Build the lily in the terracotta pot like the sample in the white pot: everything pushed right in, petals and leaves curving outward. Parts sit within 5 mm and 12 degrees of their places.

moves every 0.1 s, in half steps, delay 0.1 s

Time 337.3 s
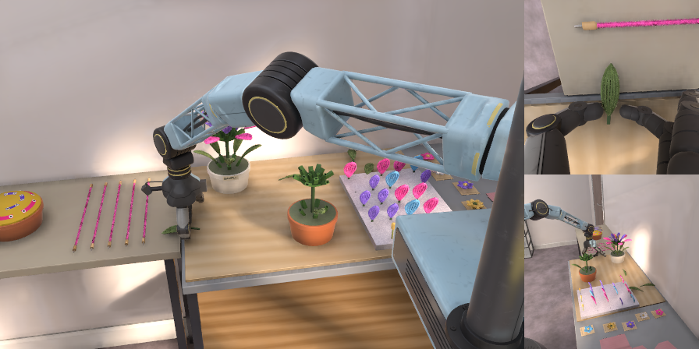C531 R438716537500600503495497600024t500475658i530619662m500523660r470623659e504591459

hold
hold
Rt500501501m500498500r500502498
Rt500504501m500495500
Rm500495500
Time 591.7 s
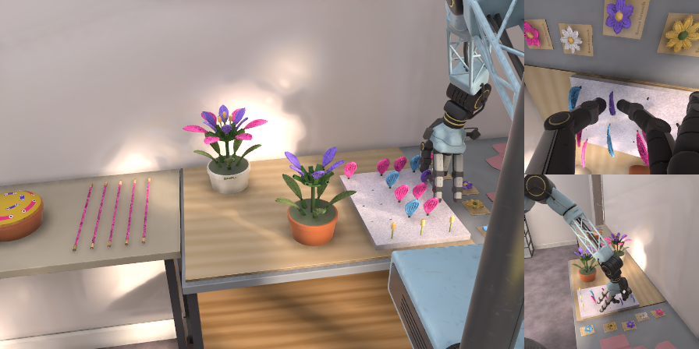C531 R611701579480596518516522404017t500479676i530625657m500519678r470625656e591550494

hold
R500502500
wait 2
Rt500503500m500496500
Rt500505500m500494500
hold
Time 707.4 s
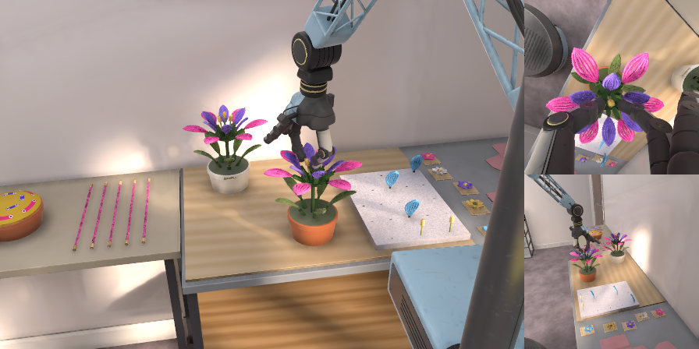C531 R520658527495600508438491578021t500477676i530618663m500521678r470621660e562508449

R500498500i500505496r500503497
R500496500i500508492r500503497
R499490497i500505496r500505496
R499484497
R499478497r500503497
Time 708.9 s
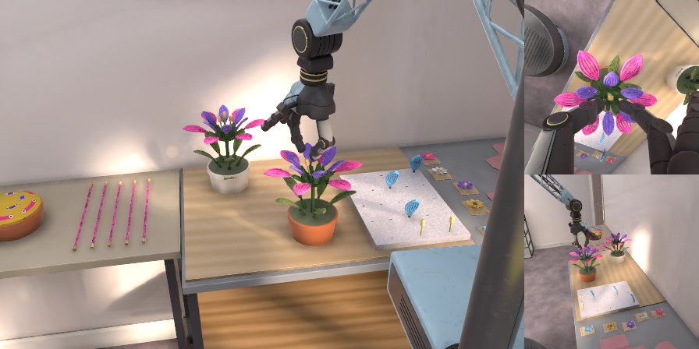C531 R520649526494599509437490577022t500476676i530625657m500521678r470625657e564505445

R589490491494496513500e549478489
R604510492492498512500e560486503
R613520491492502512500e570492516
R620530492492504512500e572496521
R621538493493506510500
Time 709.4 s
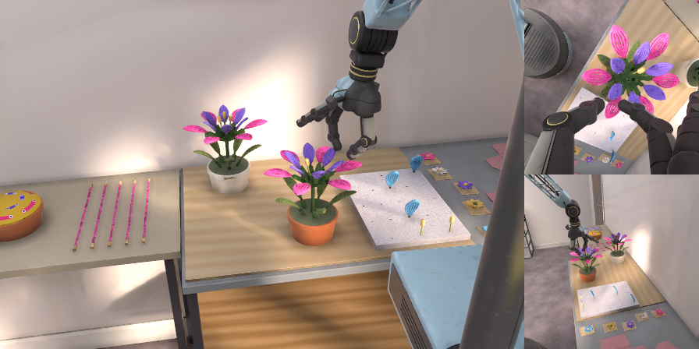C531 R544650524483599504437486576022t500476676i530625657m500521678r470625657e579500443

R620548492496508509500
R620554492498508505500
R614564489498508504500
R605574490497506501500
R595586492
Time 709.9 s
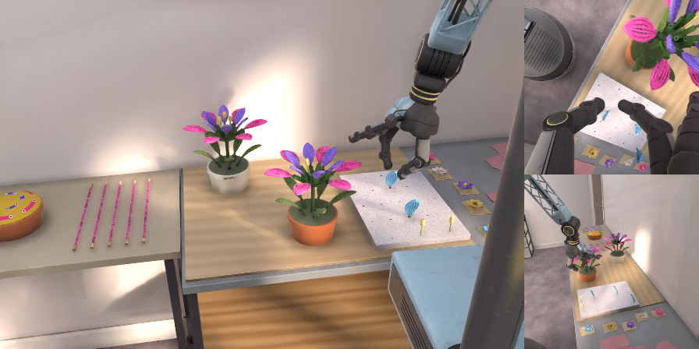C531 R572662522478597502442485580022t500476676i530625657m500521678r470625657e597502452

R586596494498500495500
R568598495497496492500
R543590497498494490500
R522572499497494492500
R509550500497496492500
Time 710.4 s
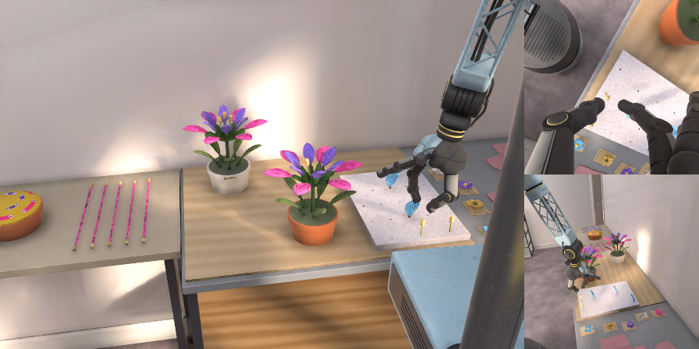C531 R593688520482598499440490580022t500476676i530625657m500521678r470625657e608515468

R504528502498498495500
R500510500499498497500
hold
hold
hold
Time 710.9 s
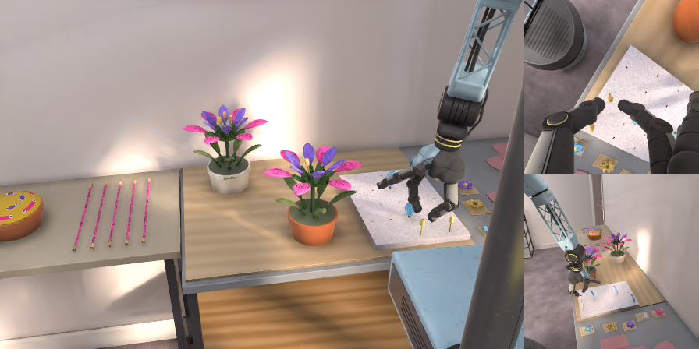C531 R593693520485599497438493578022t500476676i530624657m500521678r470625657e606520473

hold
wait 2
R500506500
R500512500
R498520499
R498524499
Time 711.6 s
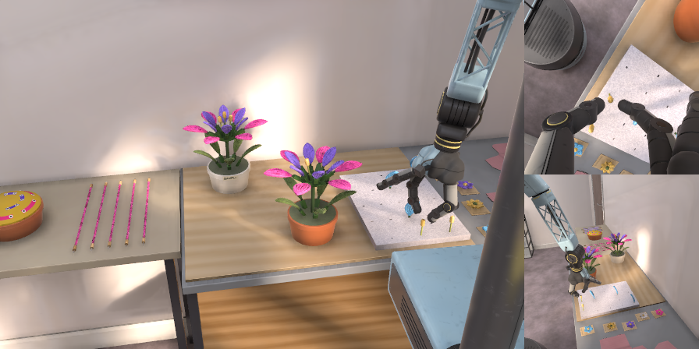C531 R593694520485599497438493578022t500476676i530624657m500521678r470625657e606521474

R500524500
R499520502
R500516500e493512510
R500512500e492508508
Re498504504
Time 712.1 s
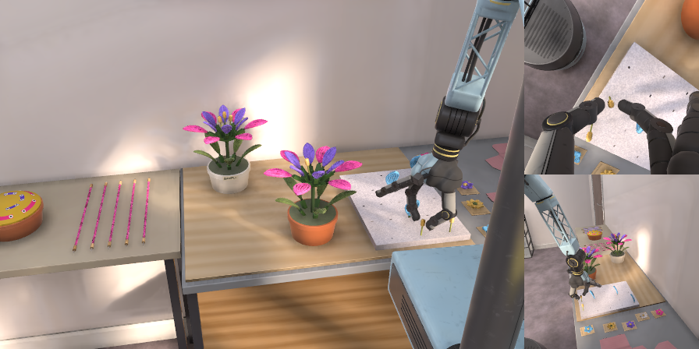C531 R593700521485599497439493579022t500476676i530624657m500521678r470625657e606525478

hold
hold
hold
Rt500501500m500498500
R500500500t500505500m500495500
Rm500495500
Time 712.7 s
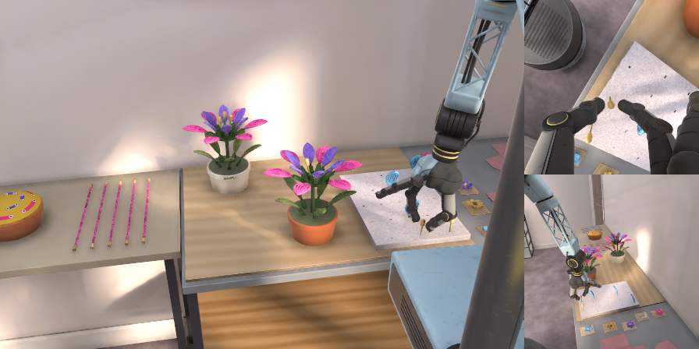C531 R593700521485599497438493578021t500476676i530625657m500521678r470625657e606526478

Rm500495500
Rt500505500m500495500
Rt500505500m500495500
Rm500495500
Rt500501500m500498499
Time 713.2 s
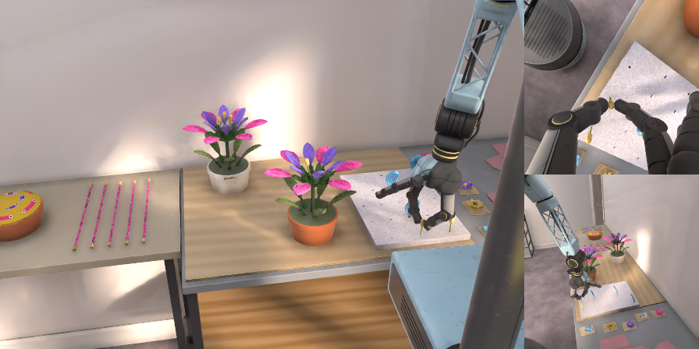C531 R593701521485599497438493578007t500483676i530624657m500514679r470625657e606526478

Rt500501499i500497502m500496498r500497503
Ri500496504r500494505
Rt500503499i500495504m500496499r500493506
Ri500495504r500496503
Rr500496503
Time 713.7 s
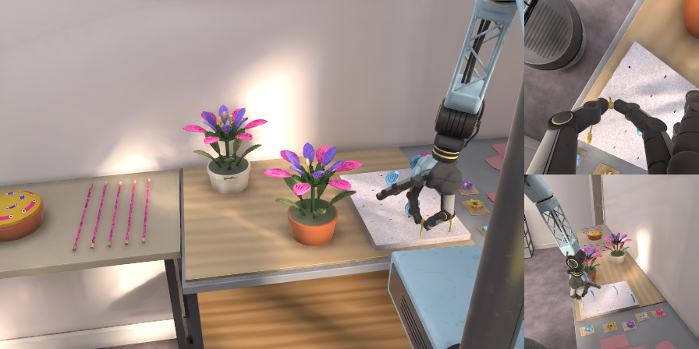C531 R593701521485599497438493579006t500483676i530620661m500513678r470619662e606526478

R500498500i500497502
R500492500
R500480500
R500464500
R500452500
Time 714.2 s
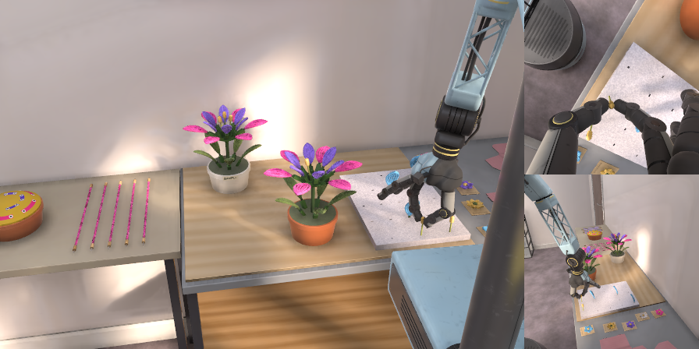C531 R593698521485599497439492578006t500484676i530616664m500513678r470616664e605524477

R500440500
R500436500
R500444500
R500462500
R500482500
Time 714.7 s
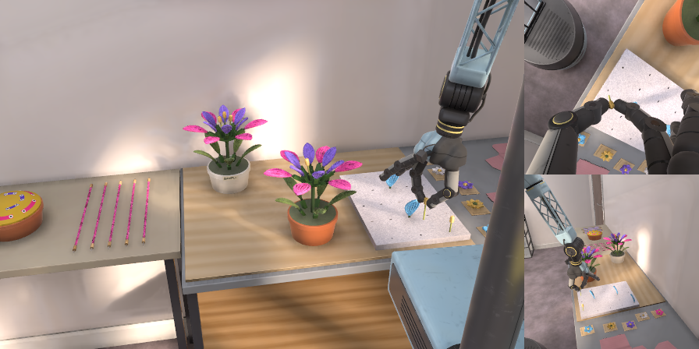C531 R593684521485599498439492579006t500484676i530616664m500513678r470616664e603514468

hold
hold
R500500500
R500496500
R496476500
R490452502
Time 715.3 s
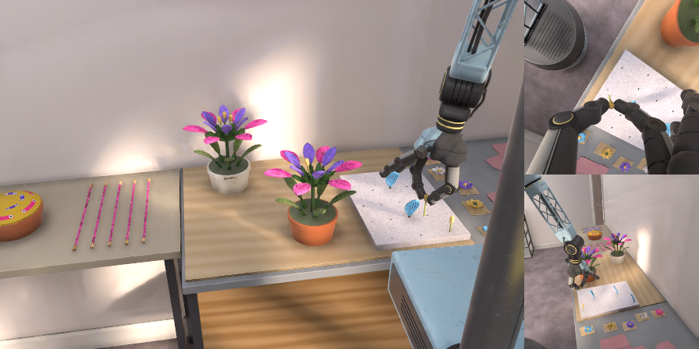C531 R593681521485599497438493578006t500484676i530616664m500513678r470616664e603513466

R475422507
R458404510
R438398516
R424404519
R408414525498496499500
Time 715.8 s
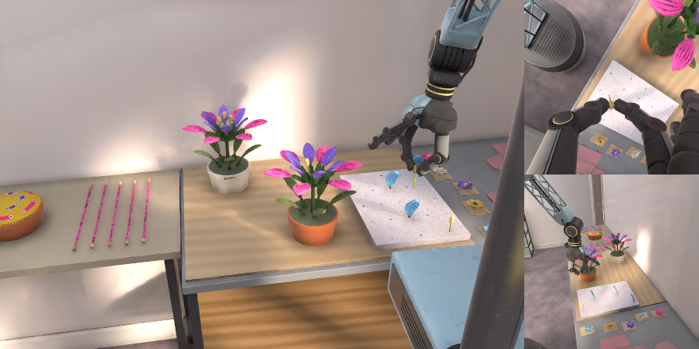C531 R583659523485599498439492579006t500484676i530616664m500513678r470616664e597503453

R396426526496490500500
R387442529494484499500e451504496
R383456531494478499500e450514513
R378470533493472501500e453526527
R378480533490468502500e455536541
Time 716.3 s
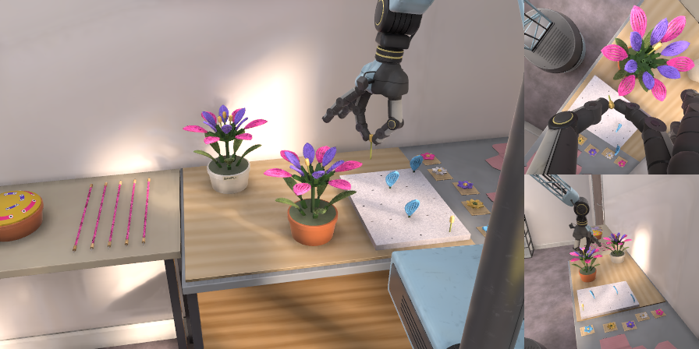C531 R558644529486599493430496572006t500484676i530616664m500513678r470616664e586501448

R379496532489466504500e454548554
R380510528489462506500
R404532519489464506500
R432544511491470505500
R464544502494482504500
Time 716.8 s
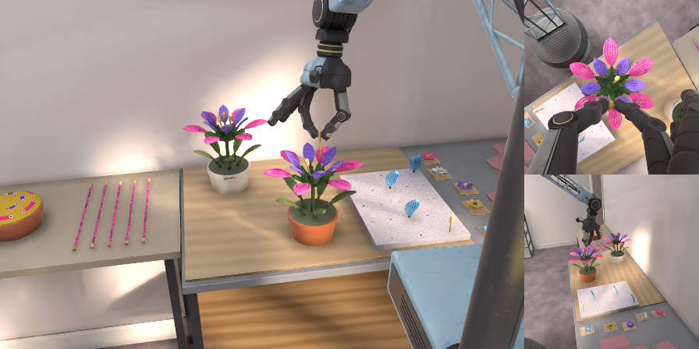C531 R526645536489597478410500544006t500484676i530616664m500513678r470616664e574514462

R487534499
R499520497
R503506499
hold
hold
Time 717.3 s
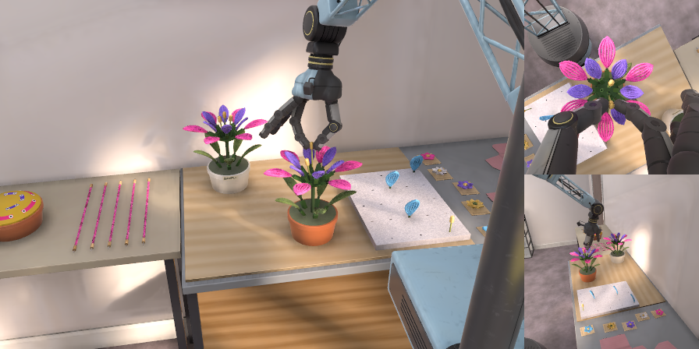C531 R523651536489596475408499539006t500484676i530616664m500513678r470616664e571520467

hold
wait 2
R500504500
R500508500
R500510500
R500508500
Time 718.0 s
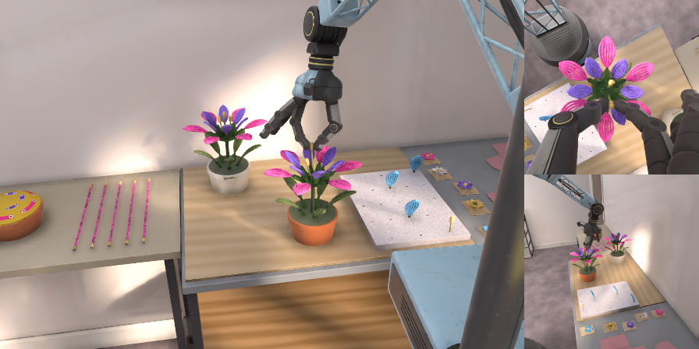C531 R523652536489596475408499539006t500484676i530616664m500513678r470616664e571520467

R501506498
R501506498
R500506500
R500506500
hold
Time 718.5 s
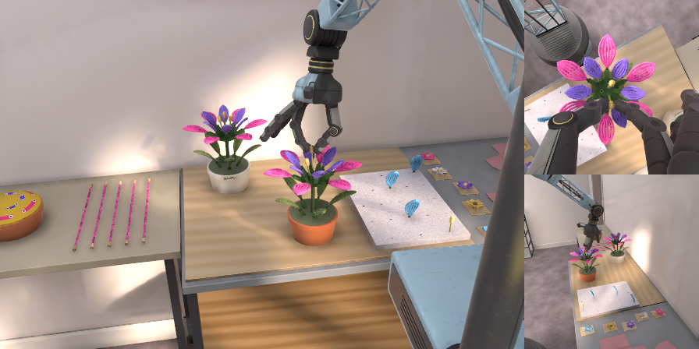C531 R523654536489596475408499539006t500484676i530616664m500513678r470616664e571521468

R500504496
hold
R500504500
hold
hold
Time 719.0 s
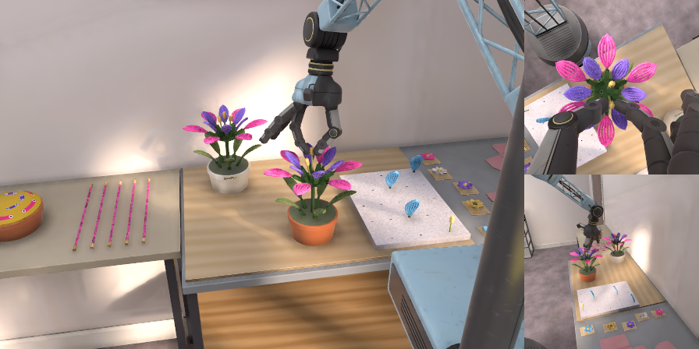C531 R522655536489596476408499539006t500484676i530616664m500513678r470616664e571521468

hold
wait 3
R501506498
R501514498
R502516496
R501512498
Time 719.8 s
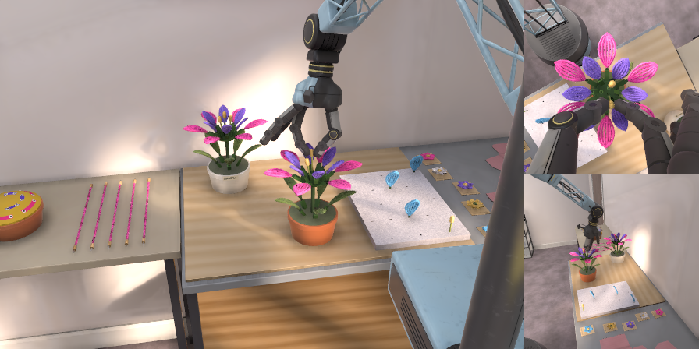C531 R523656536489596476408499539006t500484676i530616664m500513678r470616664e571522469

R501506498
hold
hold
hold
Rt500501500i500499501
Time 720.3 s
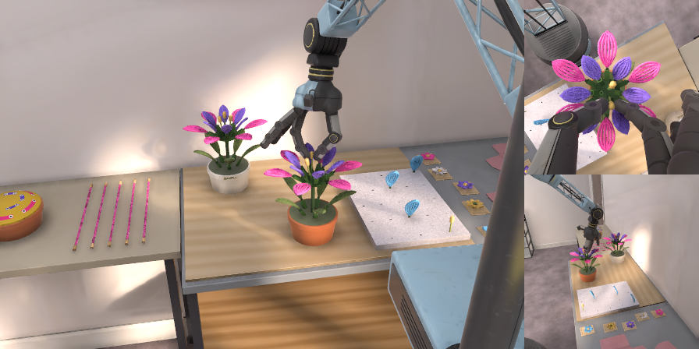C531 R523658535489596475408499539006t500484676i530616664m500513678r470616664e570522469

Ri500500501m500499500
Rt500499500i500500499m500501500
hold
Rt500499500i500499500m500501500
Rt500498500m500501500
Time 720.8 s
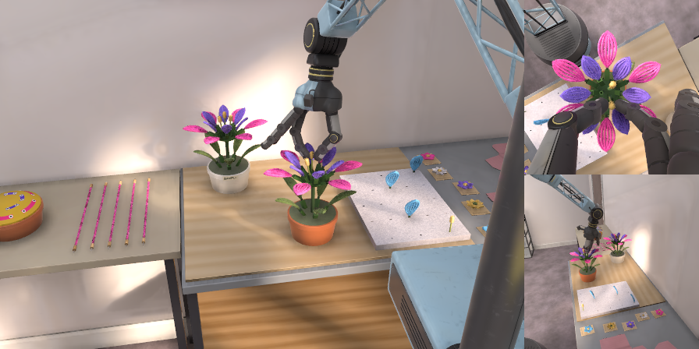C531 R523658535489596475408499539008t500483676i530613667m500514679r470616664e570522469

Rt500496500i500497501m500503500
Rt500493500i500507494m500507500r500503498
Ri500511491r500505496
Rt500496500i500516487r500506495
Rt500499500r500505496
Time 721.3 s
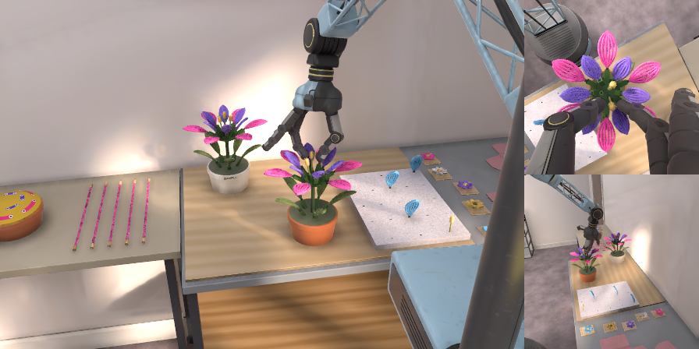C531 R523658535489596475408499539020t500477676i530612667m500520679r470619661e570522469

Ri500510492m500501499r500504497
hold
R500496500i500507494r500501499
R500492500
R501486503
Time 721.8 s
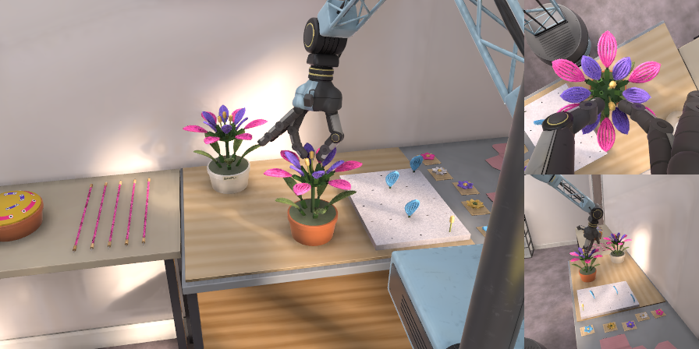C531 R523657535489596475408499539022t500476676i530623658m500522678r470624658e571522469

R501482503
R500478504r500502498
R498480504
R499484502
R499492502
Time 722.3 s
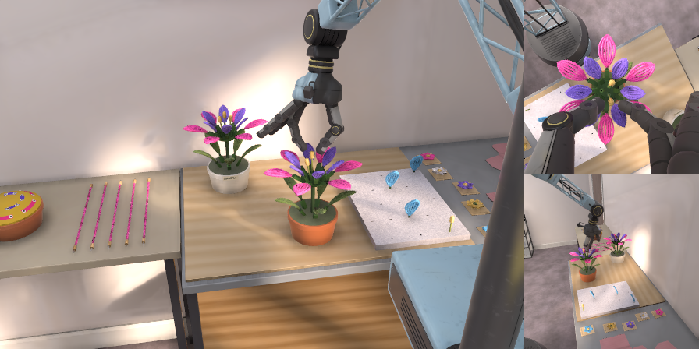C531 R523653536489596476408499539022t500476676i530625657m500522678r470623659e571520468

R500496500r500503497
hold
hold
R514482502
R532466501
R568470495
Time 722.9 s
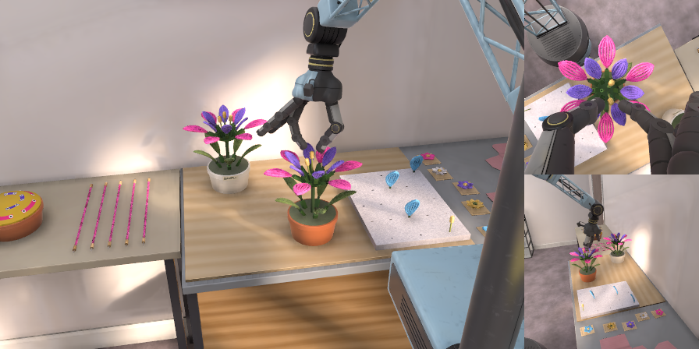C531 R523651536489596475408499539022t500476676i530625657m500522678r470622659e572519467

R600488487501500503500
R623506484504498506500e560466478
R628514482507494510500
R619520478511492514500
R611524481516490518500e571472477
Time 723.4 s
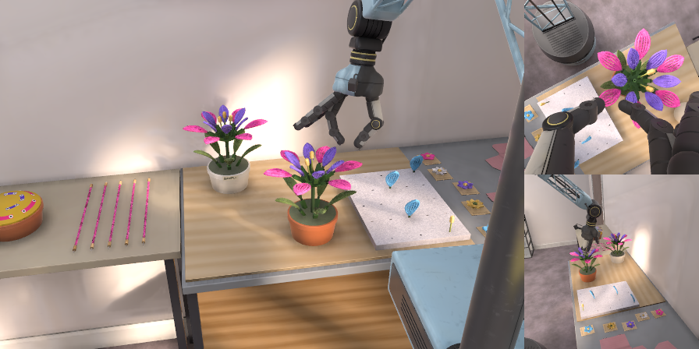C531 R549649534485596478408494538022t500476676i530625657m500522678r470622659e585511462

R607528482519488517500
R602532482520486515500
R600536481518484514500
R608544482517480510500
R613554482515478505500
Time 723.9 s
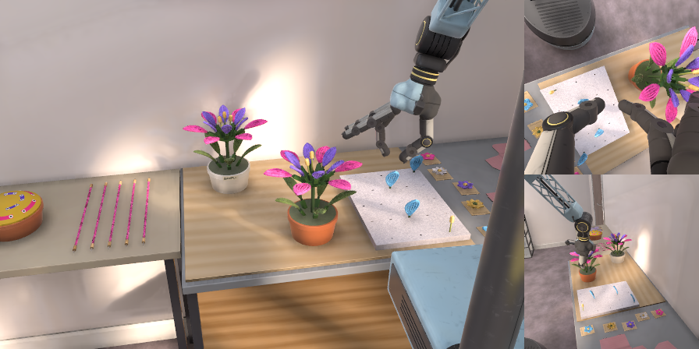C531 R573656530473596490406477526022t500476676i530625657m500522678r470622659e606506458

R609566481512474499500
R602574482507472490500e539530530
R592586486502472481500e504540545
R576592488496472474500
R552588492491476472500
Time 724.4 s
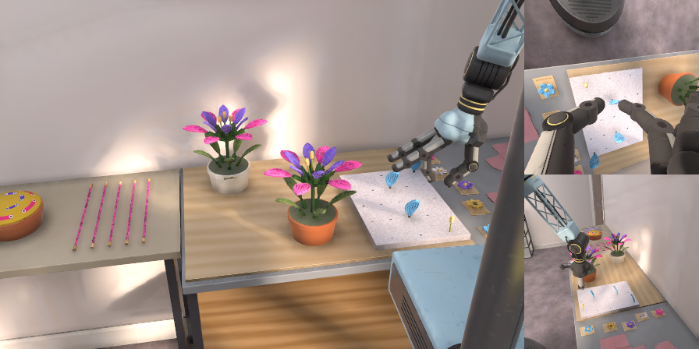C531 R604675525477597493403477499022t500476676i530625657m500522678r470622659e620513464

R532574497492480474500
R514556498495488482500
R506536501
R504518502
hold
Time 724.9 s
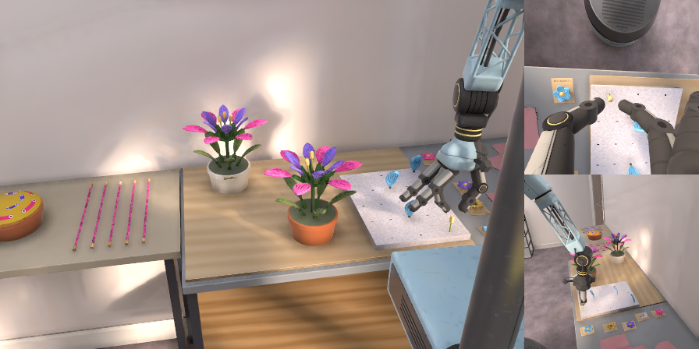C531 R613692523495599486401493486022t500476676i530625657m500522678r470622659e612524476

hold
hold
hold
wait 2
R498506499
R498512499
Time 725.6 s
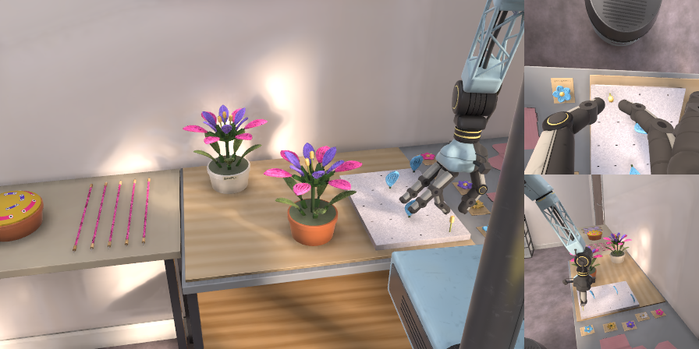C531 R613693524495599486401493486022t500476676i530625657m500522678r470622659e612524477

R498518499
R500522500
R500524500
R500522500
R500516500
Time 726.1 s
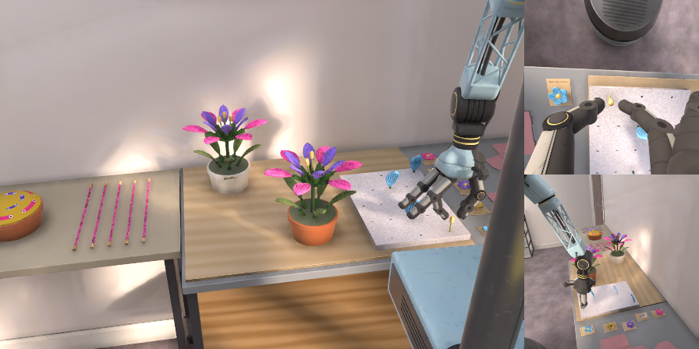C531 R612697523495599486401493486022t500476676i530625657m500522678r470622659e612528479

R500510500
hold
R500502500
hold
hold
Rt500502500m500499500r500502498
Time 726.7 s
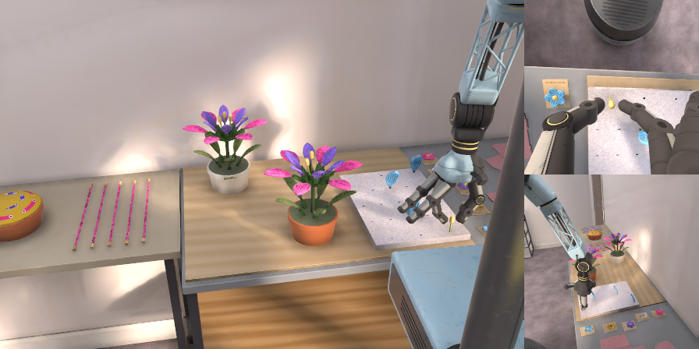C531 R612700524495599486401493486022t500476676i530625657m500522678r470622659e612529481

Rt500505500m500496500
Rt500505500
Rt500505500m500496500r500503497
Rt500505500m500496500
Rt500505500m500496500
Rt500505500m500496500
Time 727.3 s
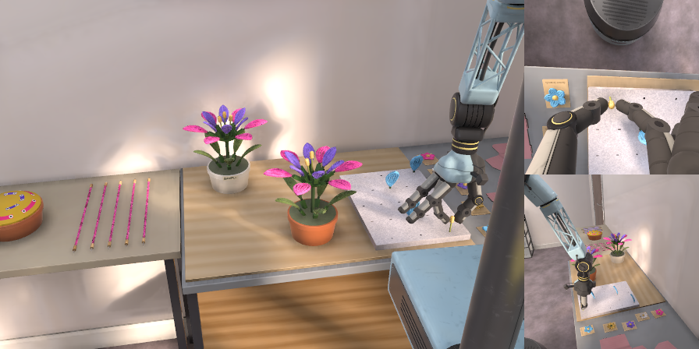C531 R612700524495599486401493486011t500483676i530625657m500517678r470621660e612529481

Rt500505500m500495500
Rt500502499i500499501m500497499r500503497
Ri500497502r500501499
Ri500496503r500500499
Ri500497503r500500499
Ri500495504r500501499
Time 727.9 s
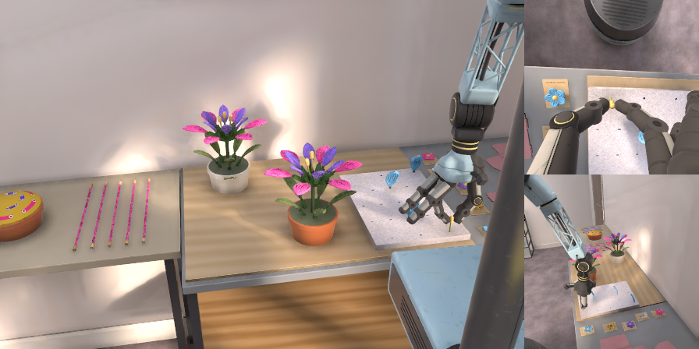C531 R612700524495599486401493486007t500485676i530622659m500515678r470619662e612529481

hold
hold
R500490500i500497502r500503497
R500480500
R500464500
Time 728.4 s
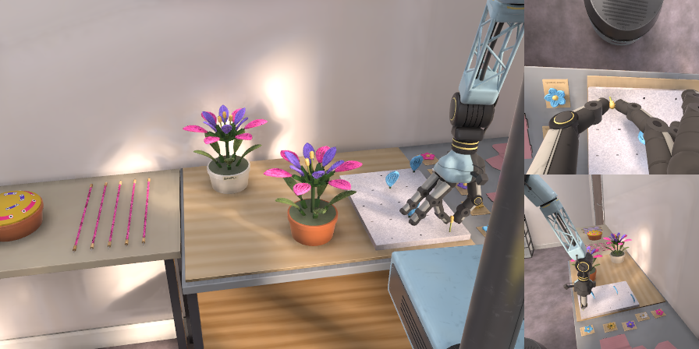C531 R612700524495599486401493486007t500485676i530617663m500515678r470616664e612529480

R500452500
R500440500e490460467
R500434500
R500444500
R500462500
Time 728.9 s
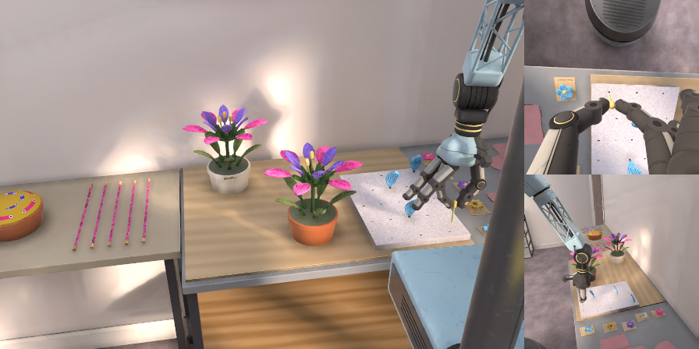C531 R612687524495599486401493486007t500485676i530615664m500515678r470614666e611520473

R502482501
hold
hold
hold
R496478500500494496500
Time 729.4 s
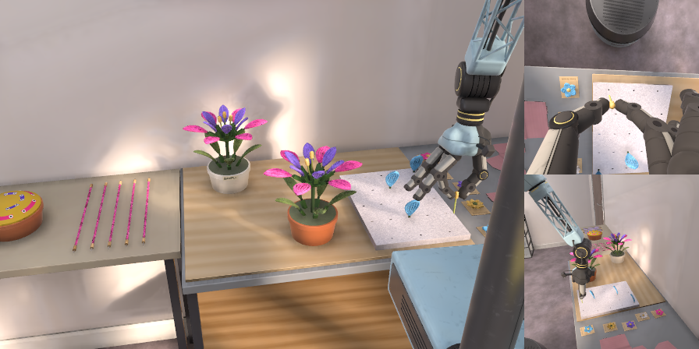C531 R612682523495599486401493486007t500485676i530615664m500515678r470613666e611517470

R489456500502486490500
R478428501504472482500
R465412500503462477500
R451402502501456478500
R440400502499452482500
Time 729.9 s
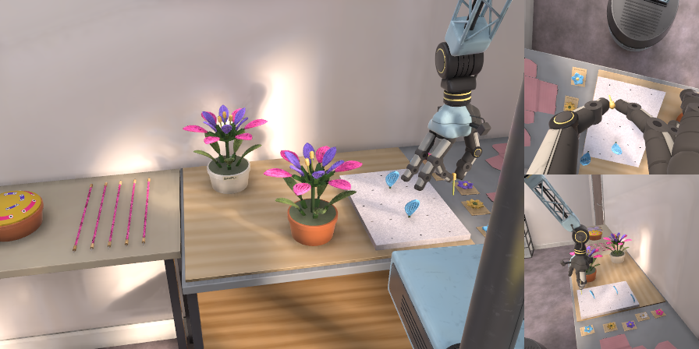C531 R607666524510599489407506465007t500485676i530615664m500515678r470613666e601509461

R430406504496450489500
R421412505493450497500e473468447
R413422503493450506500
R406432504492452512500
R402444505493454521500
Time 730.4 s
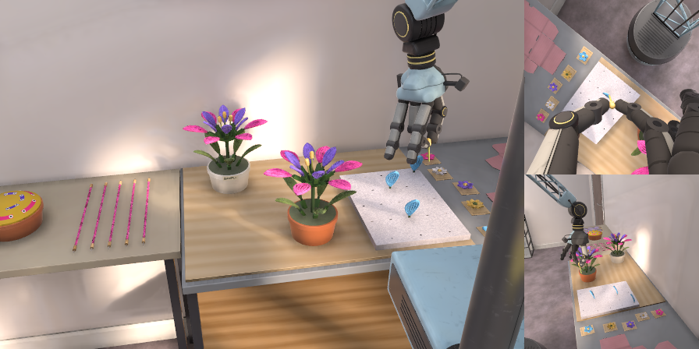C531 R587643524518598493432508427007t500485676i530615664m500515678r470613666e592499446

R396456507492456527500
R391470509494460532500
R389482508496466533500
R383498507498478523500
R379512507499490513500
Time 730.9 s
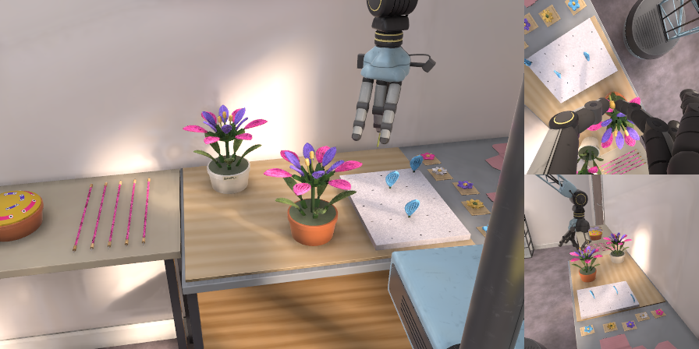C531 R559634526498600492462491408007t500485676i530615664m500515678r470613666e595498444

R377532507e450528539
R389548510
R415558508
R443560505
R470550504
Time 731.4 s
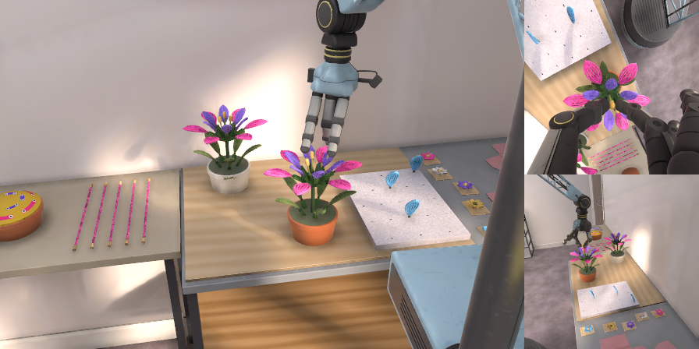C531 R532644528495599491464490407007t500485676i530615664m500515678r470613666e584505454

R486536502
R496518500
R500506500
hold
hold
